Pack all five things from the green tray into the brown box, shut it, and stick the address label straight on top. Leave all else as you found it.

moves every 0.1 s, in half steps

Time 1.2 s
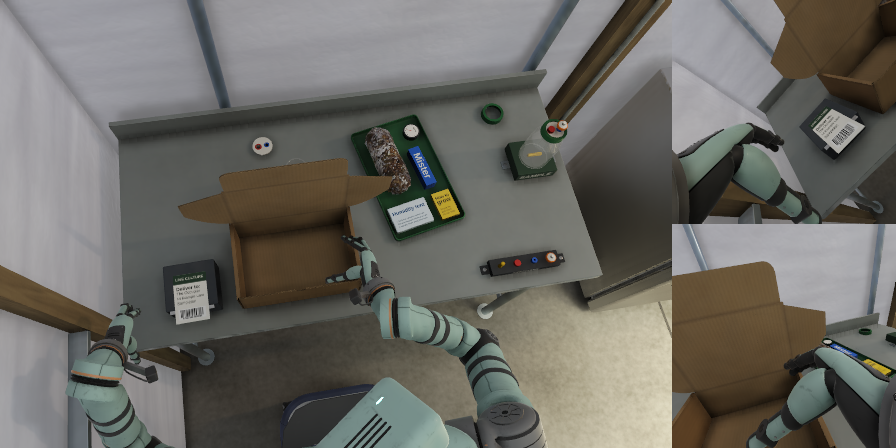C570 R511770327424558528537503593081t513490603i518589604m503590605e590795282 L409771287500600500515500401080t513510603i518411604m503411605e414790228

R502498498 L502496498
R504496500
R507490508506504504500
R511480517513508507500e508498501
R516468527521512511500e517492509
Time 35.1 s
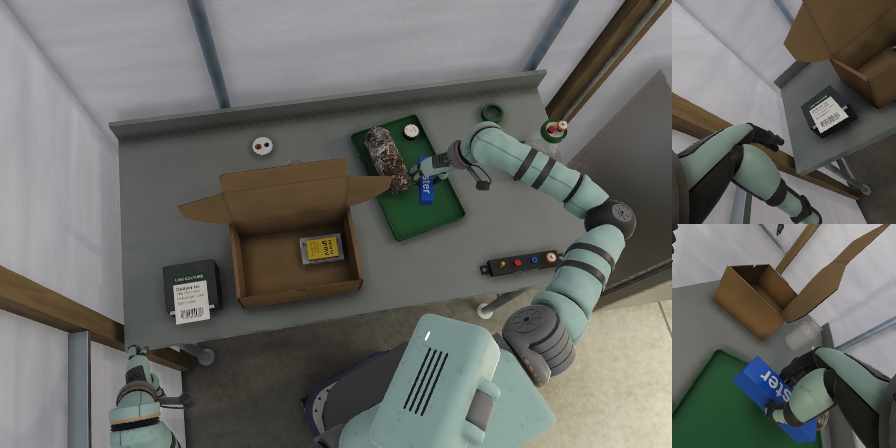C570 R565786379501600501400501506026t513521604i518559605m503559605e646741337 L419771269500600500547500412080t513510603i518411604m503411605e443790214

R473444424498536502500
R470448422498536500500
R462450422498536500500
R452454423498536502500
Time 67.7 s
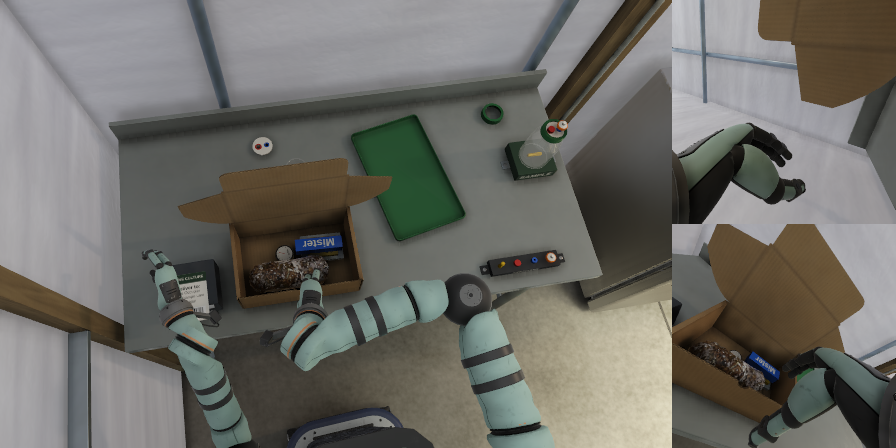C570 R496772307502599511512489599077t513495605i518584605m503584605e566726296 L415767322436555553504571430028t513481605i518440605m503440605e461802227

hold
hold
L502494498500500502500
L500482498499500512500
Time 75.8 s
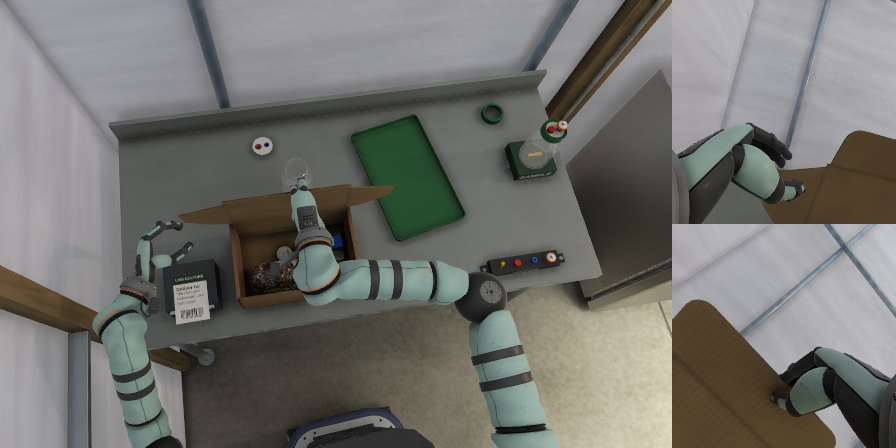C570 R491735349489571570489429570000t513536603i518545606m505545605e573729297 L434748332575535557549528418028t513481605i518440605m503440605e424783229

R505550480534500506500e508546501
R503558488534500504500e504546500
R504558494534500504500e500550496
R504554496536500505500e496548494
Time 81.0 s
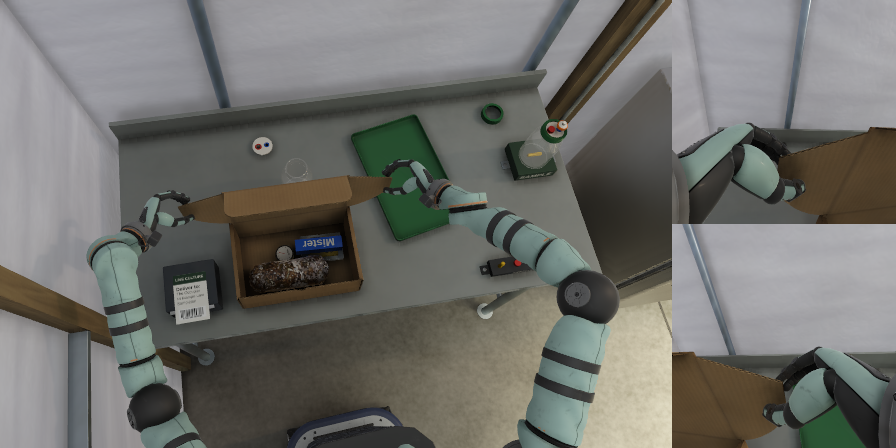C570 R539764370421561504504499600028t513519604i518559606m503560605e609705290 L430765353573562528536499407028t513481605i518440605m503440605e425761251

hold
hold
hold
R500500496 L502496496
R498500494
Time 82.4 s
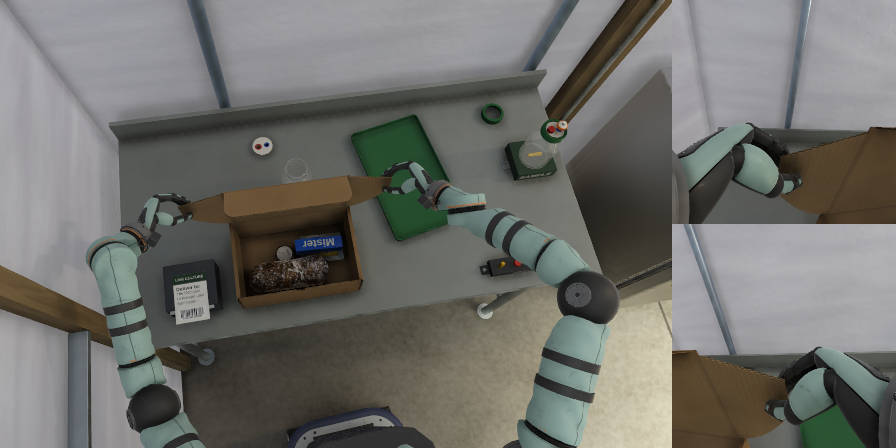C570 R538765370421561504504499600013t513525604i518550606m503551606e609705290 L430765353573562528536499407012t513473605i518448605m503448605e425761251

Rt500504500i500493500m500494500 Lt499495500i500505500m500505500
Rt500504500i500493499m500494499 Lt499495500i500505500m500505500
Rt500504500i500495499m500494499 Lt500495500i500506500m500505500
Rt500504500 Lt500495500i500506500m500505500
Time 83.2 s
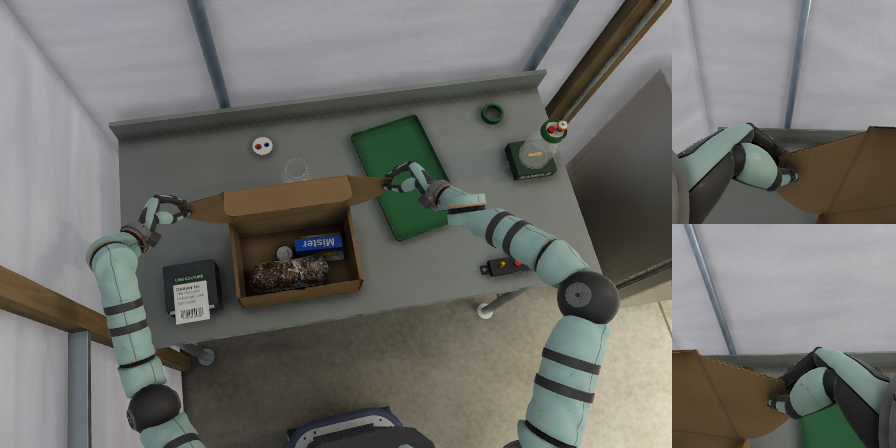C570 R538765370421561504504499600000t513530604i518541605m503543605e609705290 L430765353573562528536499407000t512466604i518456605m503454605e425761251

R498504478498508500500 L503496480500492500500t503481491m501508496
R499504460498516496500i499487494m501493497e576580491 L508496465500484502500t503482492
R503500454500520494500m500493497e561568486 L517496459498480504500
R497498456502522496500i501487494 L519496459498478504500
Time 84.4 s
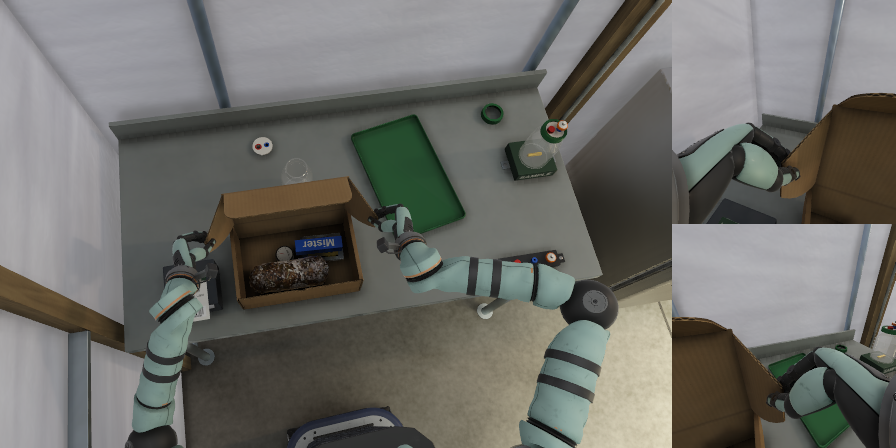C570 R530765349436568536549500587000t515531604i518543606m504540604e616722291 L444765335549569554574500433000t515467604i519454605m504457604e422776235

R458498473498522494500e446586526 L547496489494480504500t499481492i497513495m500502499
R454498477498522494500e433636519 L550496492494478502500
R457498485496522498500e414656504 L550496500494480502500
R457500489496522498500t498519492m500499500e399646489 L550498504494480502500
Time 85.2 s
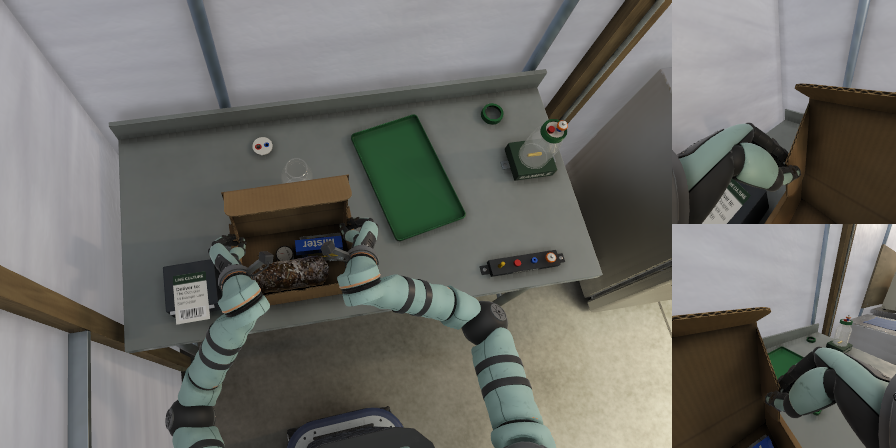C570 R516765344455574550574499568001t517530604i516547607m503540604e584764291 L459765335527574562591501459001t517466604i516449607m503455605e439779248

Rt494519492i500480492 Lt494483493
hold
Rt496515494i500483493m500499499 L508498501500508498500t496487495i501517494m500504498
R506500498500488504500t498506498i500494498m500499500e522504498 L496498502502514496500t498495498i501506498m500501499
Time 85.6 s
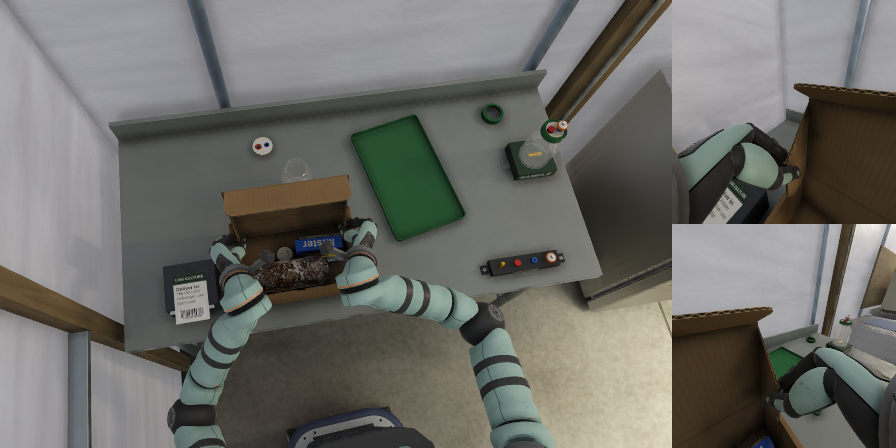C570 R516765344455574551574499567001t518530605i518547607m503540604e584764291 L459765335527574562591501459001t516466604i516448607m503455605e439779248

R518498501500478506500t499500500i499501500m500501500e542510495 L482496499502522496500t500500499i499500500m500499500
R524492502502474506500t496500500i496501500m500502501e554512492 L474492496504526496500t499501500i499499500m500498501
R528492502504474506500t498499500i498502500m500503501e555512488 L468490494506528496500t499501500i499498500m500497501
R532488502504474506500t499498499i498502499m500504500e561504490 L465486492506528496500t500502500i500497500m500497500
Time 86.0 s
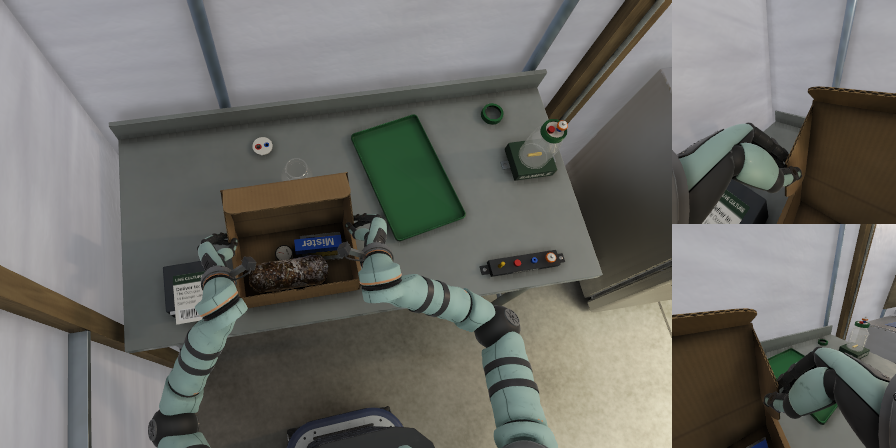C570 R521764345445571544562500578004t517529605i517550607m503541605e594767289 L453764334538571558583500445005t517468604i515447607m503454605e429778242

R534482502506474506500t499495500i498504499m500507500 L467482490506526498500t499505500i500495499m500493500
R536476499506474506500t498490500i499514499m500512500 L469476488508524497500t498511500i501491498m500488500
R538472495508474503500t497485500i501518497m500516500 L469470488510524497500t497517500i502489498m500484500
R538474499508476503500t497483500i502517498m500518501 L467472490510524497500t497520500i502487499m500483500
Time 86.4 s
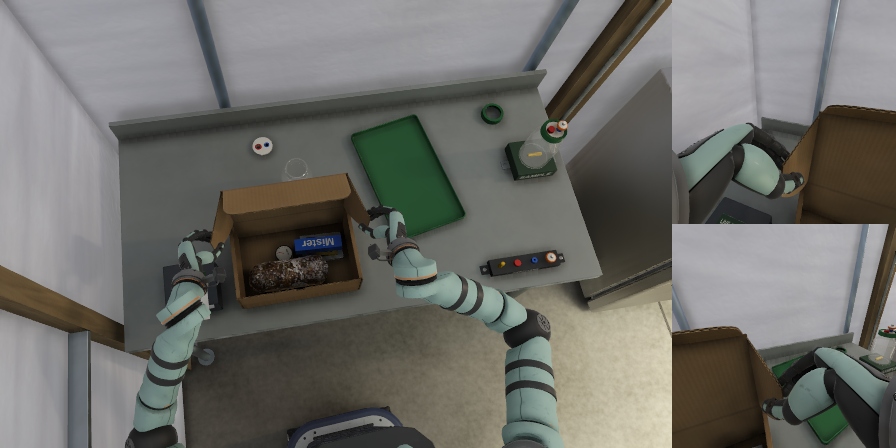C570 R528760345435567536546497589024t516520605i515561606m503553605e608765287 L446759332551567554571502430024t515477604i516438605m503443605e421775235

R536476505508476505500t497481500i502514499m500519501 L464476497510524499500t498521500i501486500m500483500
R537476513510476505500t498482500i501513501m500518501 L462478503512522499500t499517500i501487500m500484500
R535480518510478505500t499489500m500514500 L462480507512522497500
R533484520510478505500t500496499 L463484513510524499500
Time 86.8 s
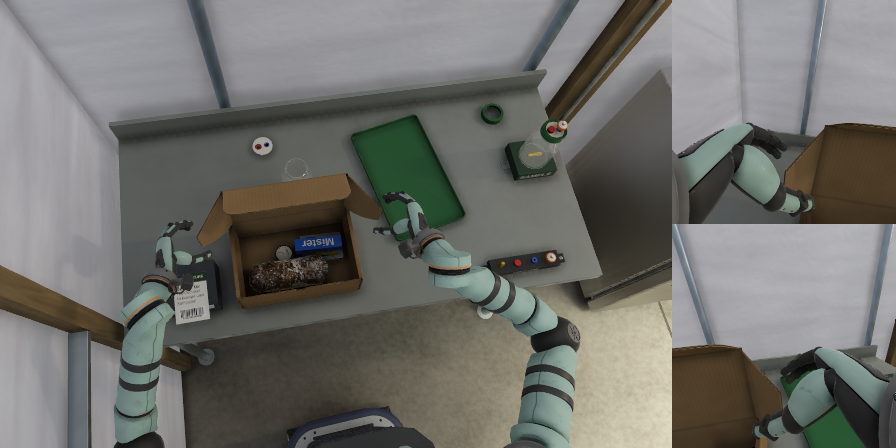C570 R535755348427562528529492595064t513499605i517578605m503575606e621763283 L438755333561562549558508419063t513498605i518423605m503423605e416772232

R532488524510476503500i501501500 L465488515510522501500
R524492526510476503500t500501500 L471492518512522499500
R516500527510476505500m500501500 L480500523512522499500
R506508530510478503500 L488508527512522501500
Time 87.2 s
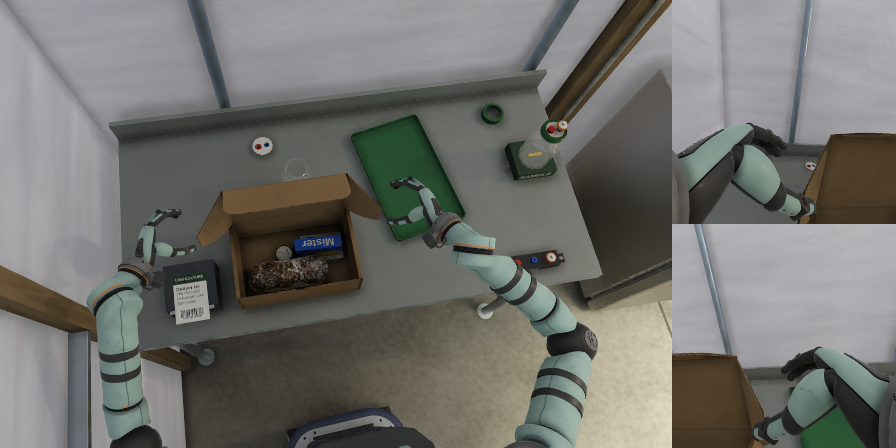C570 R540754354421558518512485598066t513500605i518579605m503578605e627760280 L432754337569558542542515411066t513500604i518421605m503421605e416770234

R498514532512478503500 L494514530512522503500
R492518531512478503500 L500520532510520503500
R490520529510480501500 L504522530508518501500
R486522525508484501500 L508522528508516501500
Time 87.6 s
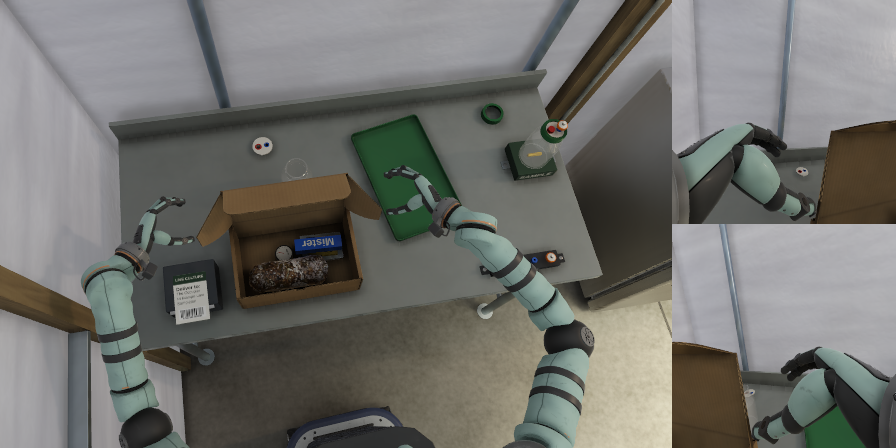C570 R539759361418556509496477597066t513500605i518579605m503579605e624760282 L431758344575556535527522406066t513500604i518421605m503421605e421769242

R483520521508488501500 L512522525508514501500
R489514511 L509514513
R496502500502498500500 L504502502
R500496496
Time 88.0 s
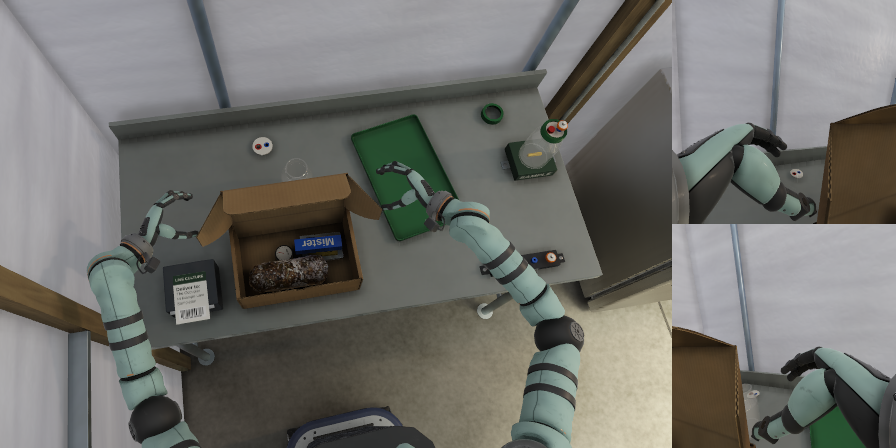C570 R536762364417555506490474596066t513500605i518579605m503579605e621761283 L433762348577555532521525406066t513500604i518421605m503421605e424768246

hold
R500498498t500497500i500503500m500503500 L502496498500502500500t500501500i500498500m501498500
R488500501504492498500t500495500i500505500m500505500 L512498505502508502500t500505500i500495500m501495500
R474500504506484496500 L523502510506514506500
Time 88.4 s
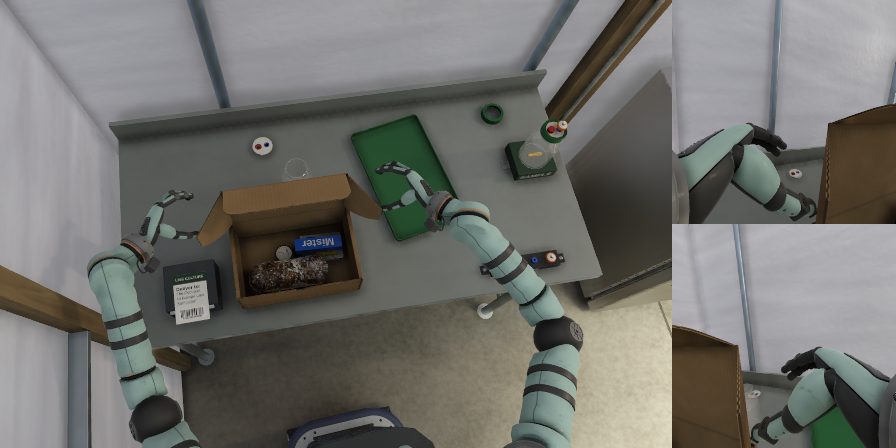C570 R535762364417555505487473595072t513497605i518582605m503581605e620761284 L434762349577556530518526405070t513502604i518419605m504420605e425767247

R466502506508480495500 L529502512509518507500m500497500
R464502505510480497500 L531500512508520505500t500501500
R464500499508482497500 L535500510506518506500
R464498495506486498500 L536498505504514506500
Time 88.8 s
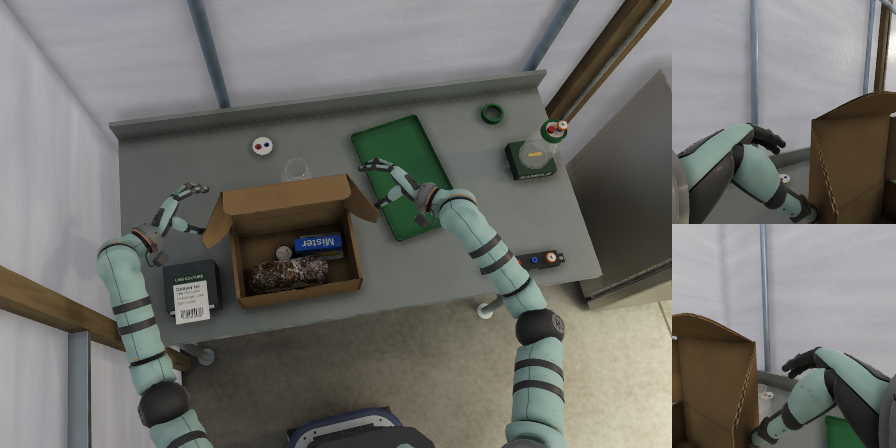C570 R527763366418558496473468591076t512495605i518584605m503583605e611762287 L441763352578558523503532405076t513505604i518416605m504417605e430763253

R461494493504490498500 L540494503502510504500
R461492491 L542492501
R461492489502498500500 L540492501
R465494488t501501500 L536494499
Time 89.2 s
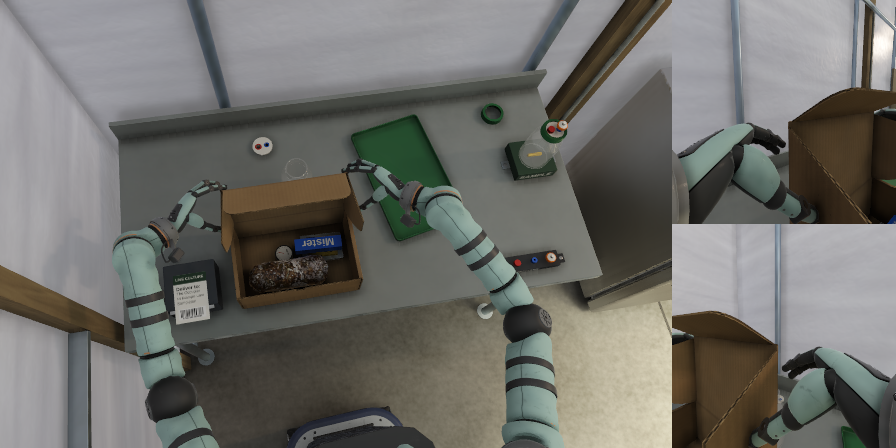C570 R519763364419559493468466588077t512494604i518584605m503583605e605762289 L449763353578559519498533406077t512506604i518416605m504417605e433764255

R479494493 L524494498
Rt502502500 L510496497
R500496496 Lt503499501
Rt502503500 Lt503498501
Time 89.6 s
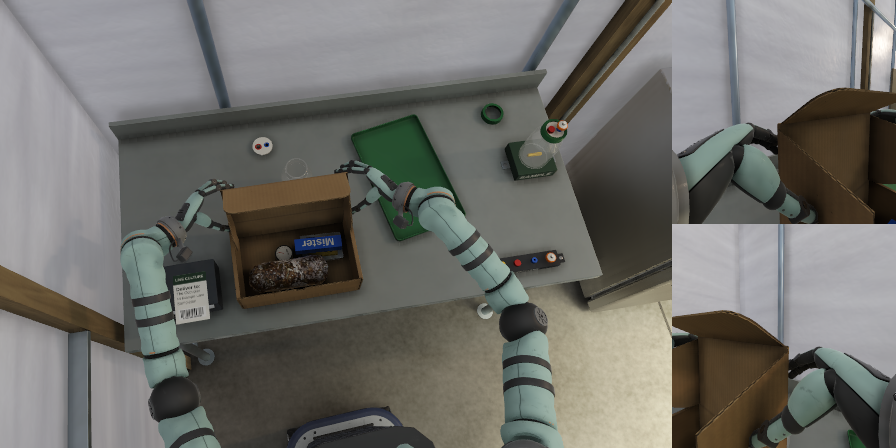C570 R516763364419559493468466588077t512494604i518584605m503583605e604761290 L452762353578559519498533406076t511506604i518416605m504417605e433765254

hold
Rt503503501 Lt503499500
R501496488 L503496488502500500500t504499500
R504498468502500500500e524502492 L508496469t504500500
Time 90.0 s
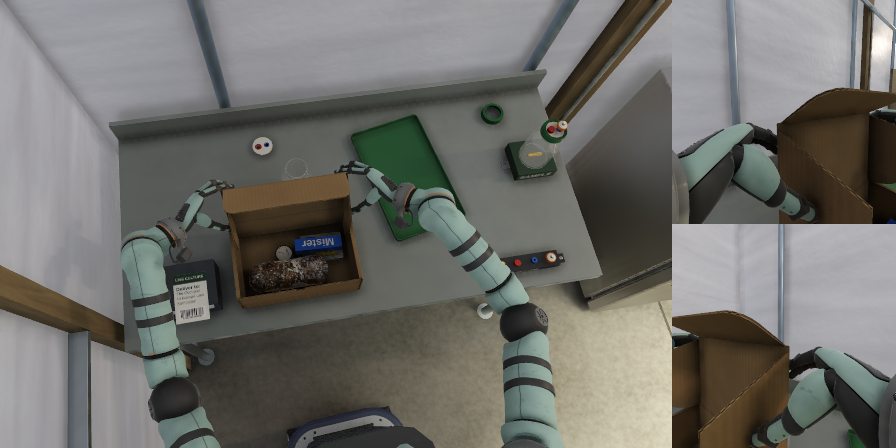C570 R516763363419558493468466588076t512495604i518584605m503583605e604762290 L452762352578559520498534406075t512504605i518416605m504417605e433766254

R507498453508500501500 L511498453506500502500
R508502447514500503500 L510502447514500501500
R506508449520500503500t503500500 L510506449520500503500
R507512451524500504500 L511512451524500502500t502501500
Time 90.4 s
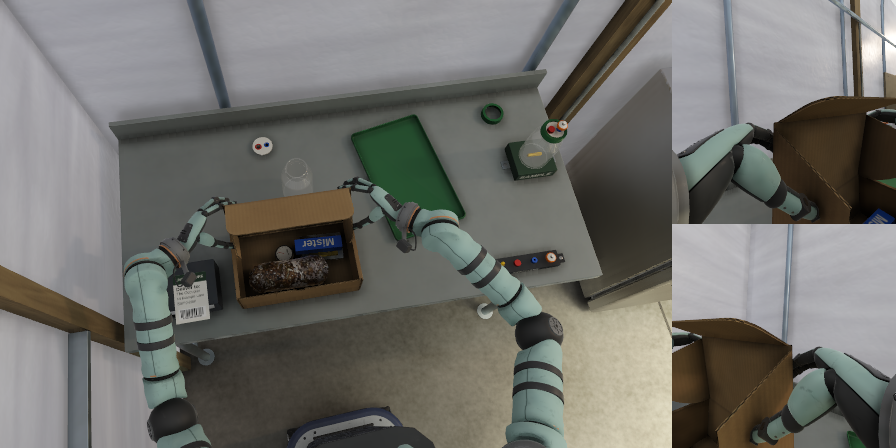C570 R518764353419558499468456584075t513497605i518584605m503583605e613766285 L454764342577559526498543410075t513504605i518416605m504417605e431777244

R507518451526500504500t503499500 L509516453526502502500
R507522453526500504500 L509520455526502504500
R505524456525500506500t502499500 L509524455526500504500
R505526456526498506500t501499500i499499500 L509528457526500502500t501500500i500501501
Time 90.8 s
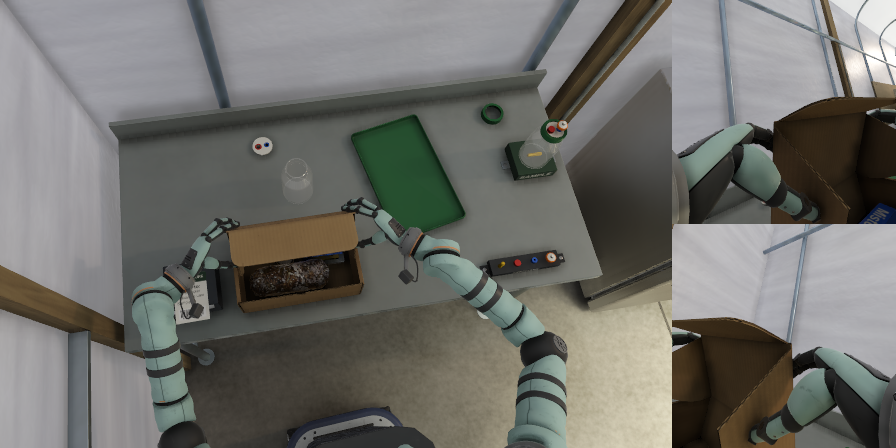C570 R519769344416554511471439574075t514496605i518584605m503583605e618776276 L456768333575555537496560420076t514505605i518416605m504417605e434789233

R505530458526498504500 L507532461526500502500
R503534462524500504500t500499500i500498500 L505534464526500504500t500499500
R502534466524500504500 L506534468524502504500t500499500
R502530472522500502500i500499500 L506532472522502502500i499503500e539526479
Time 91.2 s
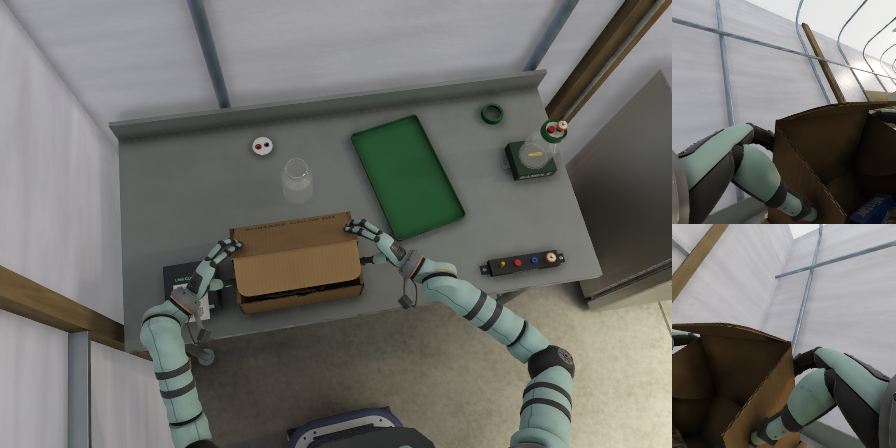C570 R520776336415548521472425560076t513495605i518583605m503583605e623778271 L457776325573548547494575434077t513505604i518415605m504417605e442797225

R503522480516500503500 L505524480516500503500e533518488
R501510488 L503510490
Rt501500500
hold
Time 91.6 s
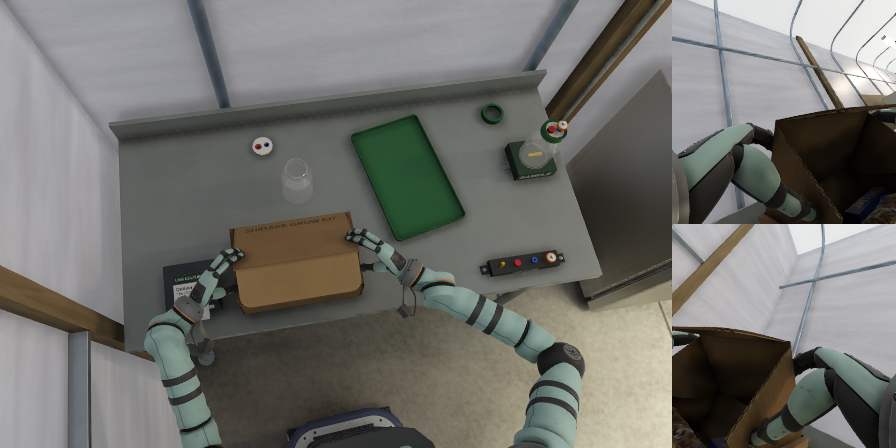C570 R521780334414545524474420554076t513495604i517584605m503583605e626775272 L458779323573546551492579439075t512505604i517417605m504417605e446800223

Ri500499501 Li500501500
R508490495494502500500 L502496496
R519478489482504501500 L501496490i501500500
R535468483474506504500 L503496484t502500500
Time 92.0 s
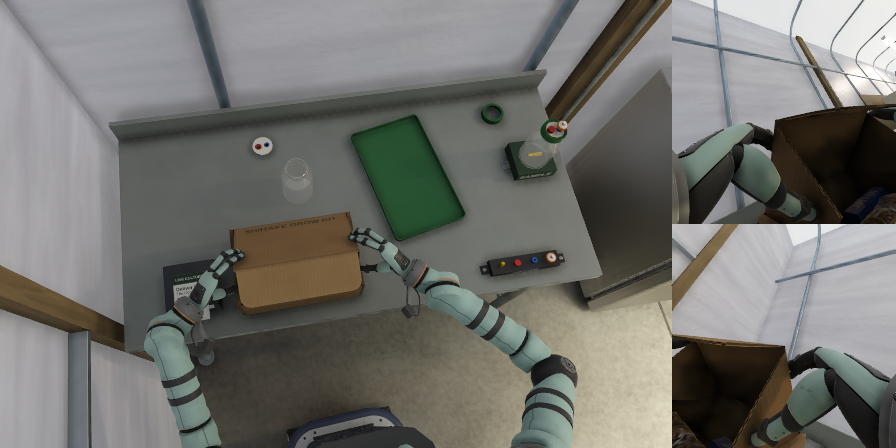C570 R524777333414547521475426562076t513494604i517583606m503583605e624782266 L458779322573546551492579439075t513505604i517417605m504417605e446800222

R545462481470510504500 L505498480500502500500
R537456481466512502500t500501500i500501500 L503498484i500501501
R521450480466510502500 Lt501501500i500501501
R504448478466510502500
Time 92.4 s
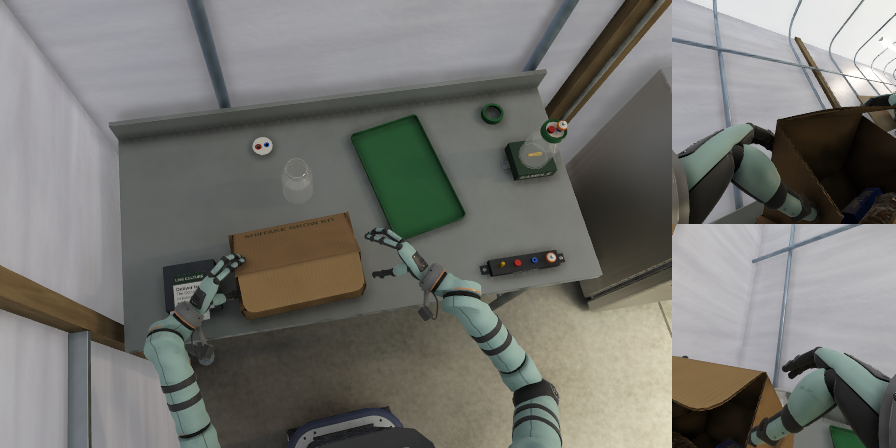C570 R530767328415550516481443580076t513495604i517584606m503583605e618793256 L458779320573546550492579439076t513505604i518415605m504417605e446801220

R490454479466510502500t499500500
R473468482466508500500 L502498498
R445490488466502496500
R438508496470500496500
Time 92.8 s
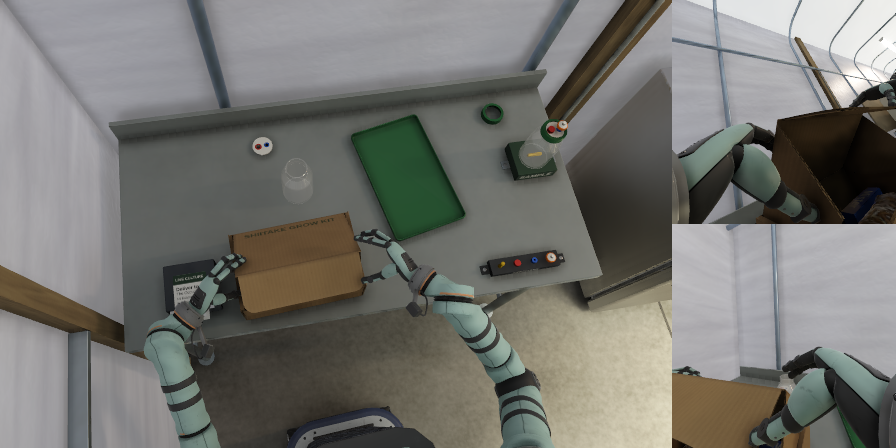C570 R522763325416554506485466593076t513495604i517584606m503583605e609794262 L458779320573546550492579439077t513506604i518416605m504417605e446801220

R458522505476500496500 Lt500499500i500503500
R481528509480500497500
R493530513482500497500e486500505
R497532516484500497500
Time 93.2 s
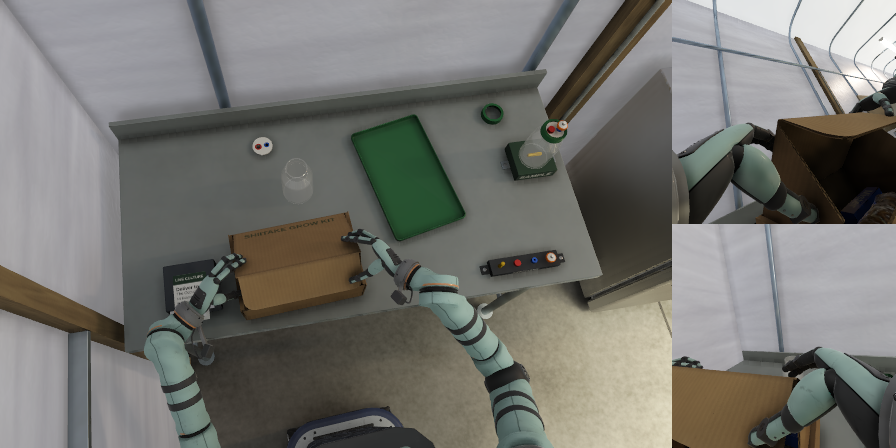C570 R518770327417556497484482597077t514495604i517584606m503583605e603793265 L458779320573546550492579439076t512506604i518418605m504417605e446801220

R497530520484500497500 Lt501499501
R498528522486500497500 Li500499500
R498526524492500499500 Lt501498501i500498500
R498522522496502498500t498503501
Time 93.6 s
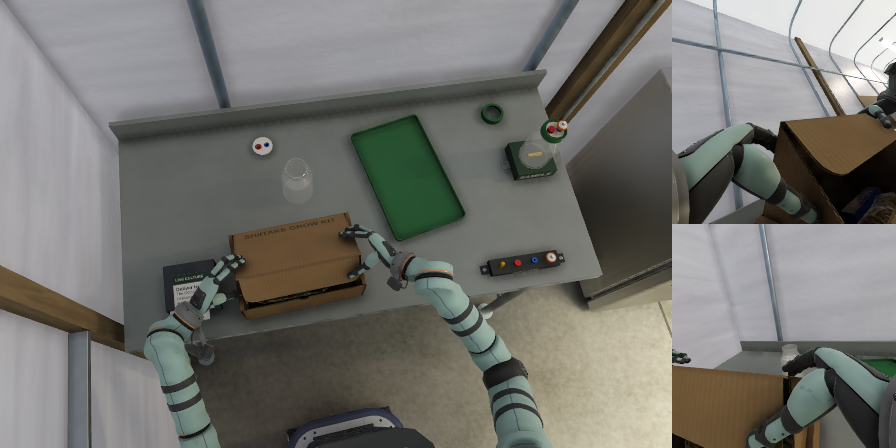C570 R517776332418557492484491598081t514491604i517584606m505585605e602791267 L458779319573546550492579439077t512506604i518417605m504417605e446801220

Rt498505501
R502504502500500500500t497506501 Lt502497500
R502500500t498508502
Rt498510502i500497500m499496500 Lt502497500
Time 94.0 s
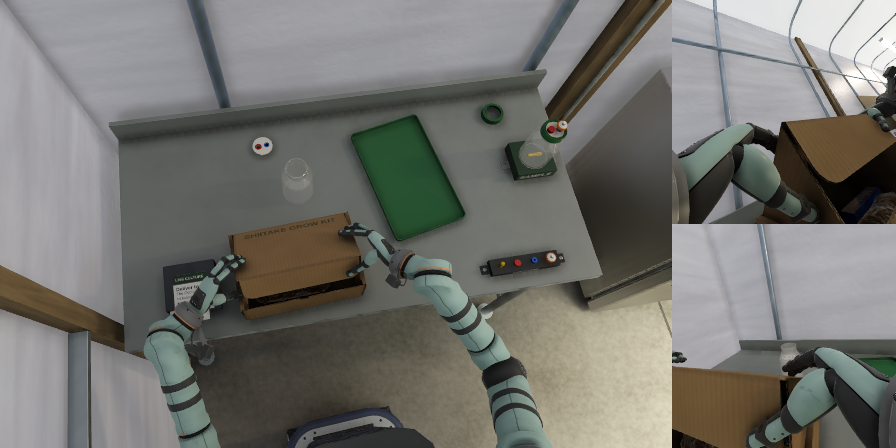C570 R517777333418557492484491598080t514492604i517584606m505585605e601791268 L458779319573546550492579439076t513505604i518416605m504417605e446801220

Rt499512502i500496501
Rm499495501
Rt499508501
Rt499505501m498497501 Lt501498501
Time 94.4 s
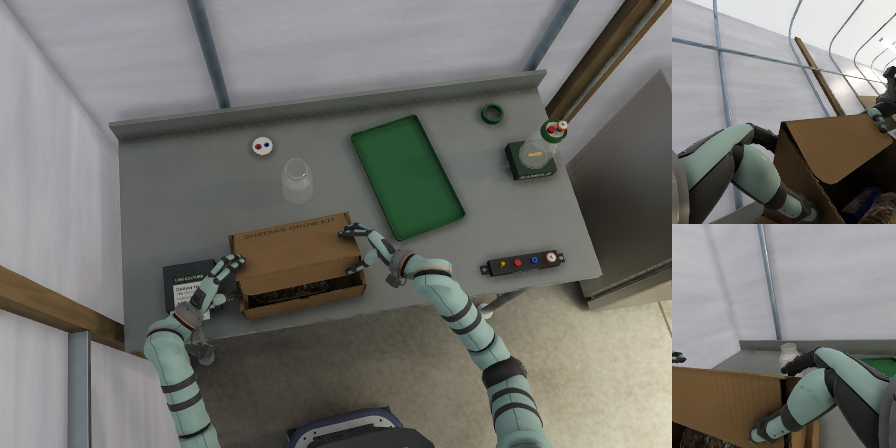C570 R517777333418557492484491598073t514497605i517580607m505584605e601791268 L458779320573546550492579439076t513505604i518416605m504417605e446801220

Rt499503501i500501500
R502508496506498500500t500502500i500501500m499498500 L490490497t500492500i500506500m500506500
R505522492516492503500t500501500i500499500m500499500 L466480494t500488500i500511500m500512500
R507530487524490504500t499500500i500501500m500501500 L457484485502494502500t500489500i500511500m500513500
